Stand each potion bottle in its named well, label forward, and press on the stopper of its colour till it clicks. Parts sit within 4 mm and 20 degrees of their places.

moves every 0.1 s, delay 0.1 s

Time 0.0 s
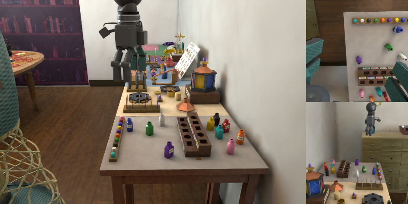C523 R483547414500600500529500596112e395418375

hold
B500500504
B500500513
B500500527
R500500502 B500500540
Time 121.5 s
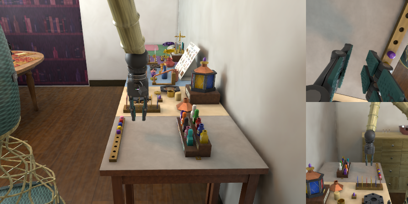C523 R483600455500600500400500498028e460445388

R458512493e488489525
R469511495e491493522
R480510496e495497518
R489507498e499500510
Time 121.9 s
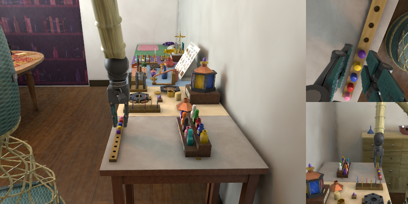C523 R466605452500600500400500498028e454440398

hold
hold
hold
R501508500
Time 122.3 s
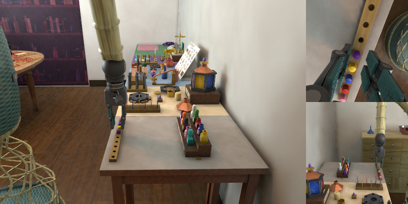C523 R464606451499600500400499498028e454440401

R501515500
R501516500
R501512500
R500506500
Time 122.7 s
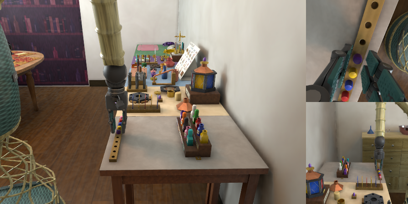C523 R465612451499600500400499498028e456443406

hold
hold
hold
R500500500501500500472
hold
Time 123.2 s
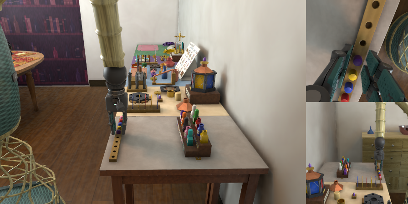C523 R465613451499600500400499498028e456444407

hold
R500500500
hold
hold
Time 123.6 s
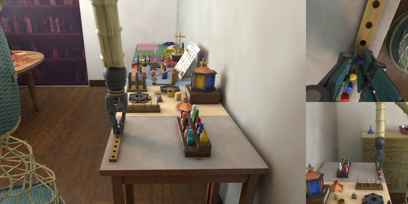C523 R465613451499600501400499498012e456444407

R500495500
R500487500
R502481501
R507478503
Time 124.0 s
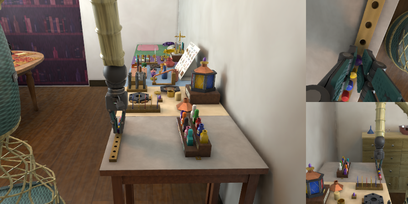C523 R465610451499600501400499498012e455442404

R516479506499502500500
R526481509499503500500e506503474
R538482513500503500500
R548484517501503500500
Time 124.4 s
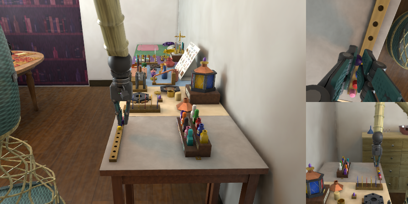C523 R471601454500600500400500501012e455441394

R554485519500504499500
R555486521500504499500e514517496
R555487521500503499500e516520499
R556489520500504499500e515520504
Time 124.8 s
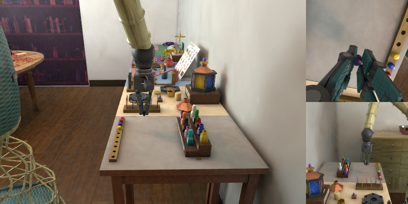C523 R494594462499600500400499506012e462448388

R556491520501504499500e515521508
R555494520500504499500e515523512
R550497518500503499500e514523515
R542502516500503498500e512521515
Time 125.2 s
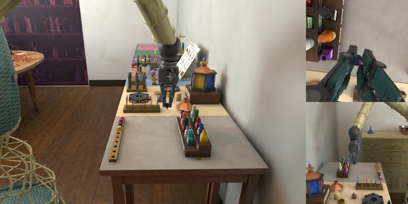C523 R518590470499600500401499512012e469458391

R531506512500503498500e510518513
R519511508e508514511
R510511504e505509507
hold
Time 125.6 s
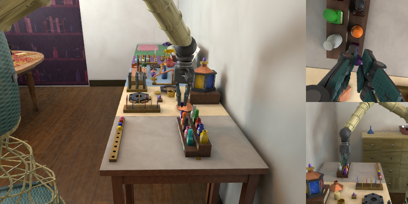C523 R533593475500600500401500516012e474466396

hold
hold
hold
R499503501
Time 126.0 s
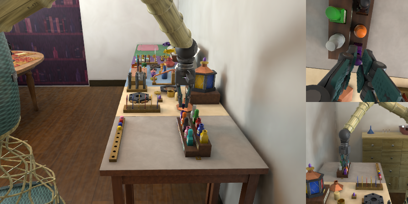C523 R534594475501600500401501515012e474467397

R499506501
R499509501
R500509501
R500509500
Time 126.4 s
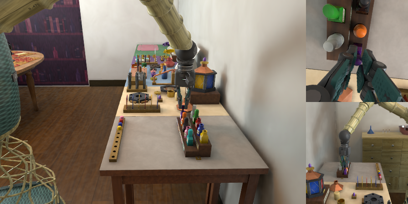C523 R533596476501600500401501515012e475468398

R500510500
R499512500
R499517500
R499521500
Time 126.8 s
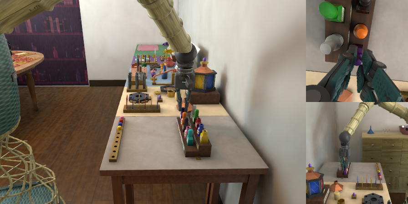C523 R533599476501600500401501515012e475469399

R499523500
R499524500
hold
hold
R499513500
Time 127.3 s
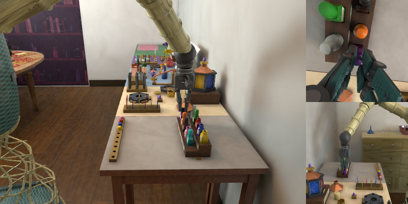C523 R533599476502600500401502516012e475470399

R499503501
R499501501
R499501500
hold
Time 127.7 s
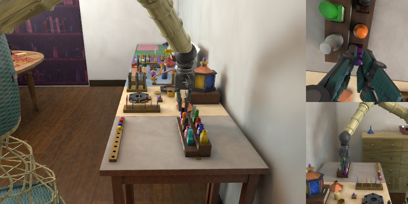C523 R533599476501600500401501515012e475469399

hold
R499501500500500501517
hold
hold
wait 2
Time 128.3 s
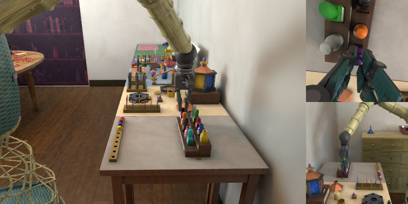C523 R533599476501600500401501515012e475469399

hold
hold
hold
R500498500
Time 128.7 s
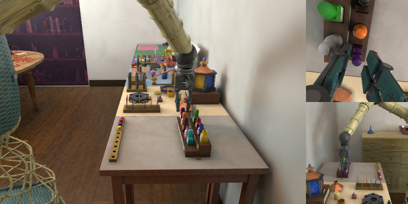C523 R533599476500600500401500515029e475469399

R500490500
R499481500e496492492
R495479499500499500500
R489484497500497500500
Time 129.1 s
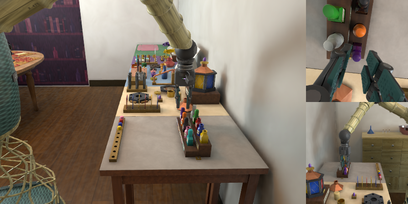C523 R533594476501600500401501515029e474467397

R478492495500497500500
R468498493500497500500
R457504490500497501500
R449508487500497501500e488480491
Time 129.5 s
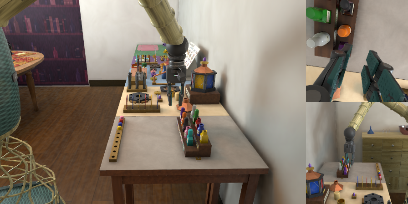C523 R522591473501600500401501511029e470461394

R445510486500497500500e487480494
R443512487500497501500
R443513487500496501500
R444514486499496501500
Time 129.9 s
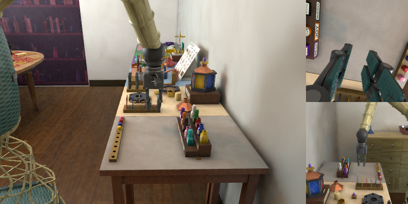C523 R498596467500600501400500506029e465451392

R445514486499497501500e486485512
R447514488500497501500e487487514
R454513489500497501500e488489517
R462512491e490491520
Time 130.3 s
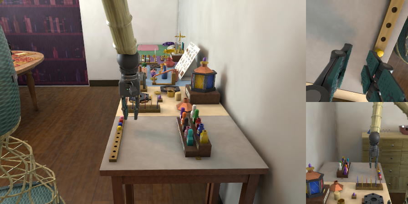C523 R474602462500600501400500501029e458444398

R474511494500498501500
R485508497
R494505498
hold
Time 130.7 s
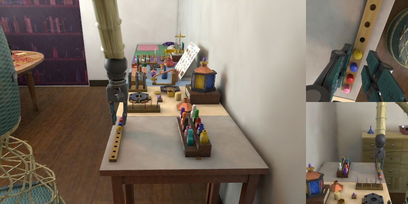C523 R464606459499600501400499498029e454441405

hold
hold
R500507501
R500514501
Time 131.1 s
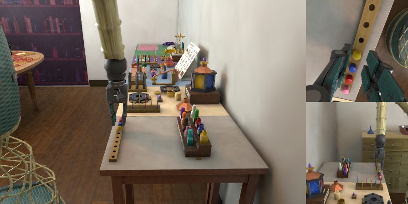C523 R464607459499600501400499499029e455442406

R501515501
R500512500
hold
R500501500
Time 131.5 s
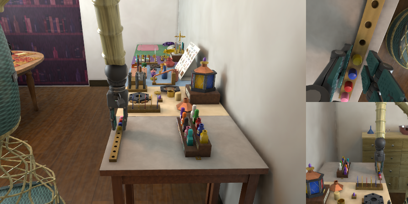C523 R464613459499600501400499498029e456445411

R500500500
hold
R500500500500500500471
hold
hold
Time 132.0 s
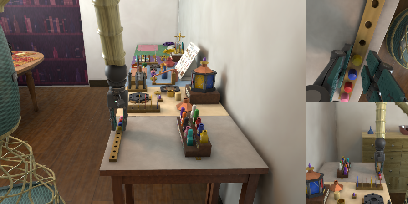C523 R464613459499600501400499498029e456445412

hold
R500498500
R500491500
R501484500
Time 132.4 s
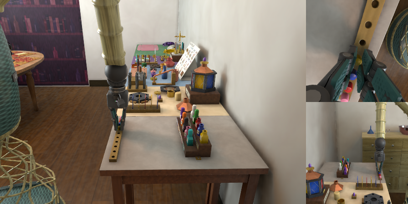C523 R464613459499600501400499498012e456445411

R505480498
R510480495
R521482491
R532484486e508503459
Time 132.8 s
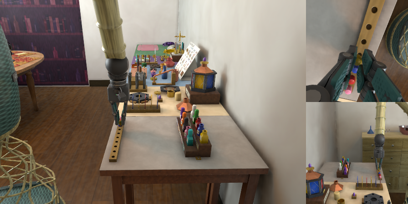C523 R467605458499600501400499498012e455441402

R543486480499500500500e511508454
R551487477e511512454
R555487475e510514456
R556488475500500499500e508514461
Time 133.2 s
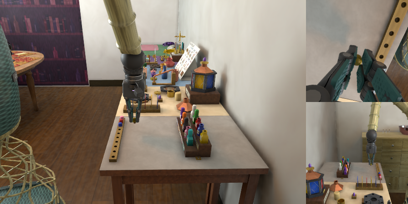C523 R484598450499600500400499498012e459445383

R556489475e508515466
R556490475e508516471
R556490475499500499500e508516476
R556490475e508517480
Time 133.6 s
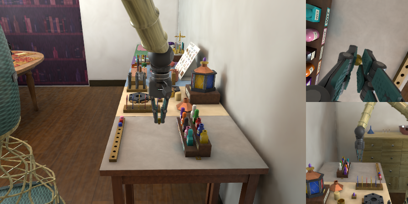C523 R509593439499600500400499498012e463452366

R556491476e509518483
R554492477e509518487
R546494480e508516492
R537496484e507513496
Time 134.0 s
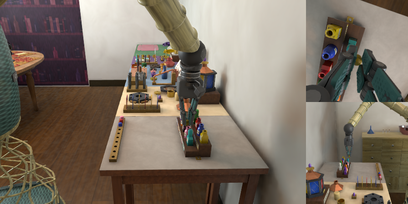C523 R533589428499600500400499498012e467460358

R525497490e505509498
R515498494
R507499498
hold
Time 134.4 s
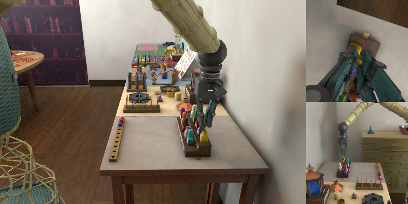C523 R545588422500600500400500499012e469465356

hold
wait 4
R499499501
hold
hold
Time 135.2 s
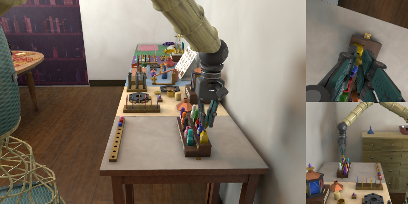C523 R546588422500600500400500498012e470465356

hold
R500503500
R500506500
R500508500
R500508501
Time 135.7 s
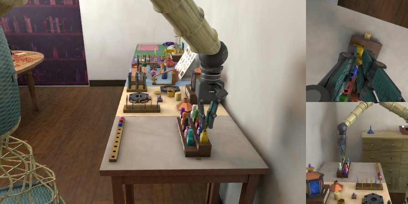C523 R546590422500600500400500498012e470466357

R500509501500500499500
R499510500
R499511500
R500516500
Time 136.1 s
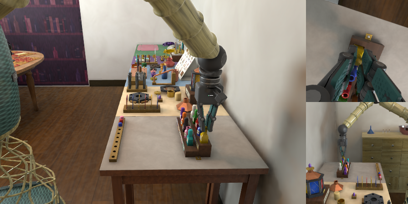C523 R546592422501600500400501498012e471467358

R500520500
R500523501
R500523501
hold
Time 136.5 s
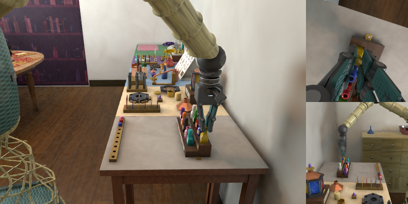C523 R546593422501600499400501499012e471467359

hold
R500512501
R500503501
R500501501e500502495
hold
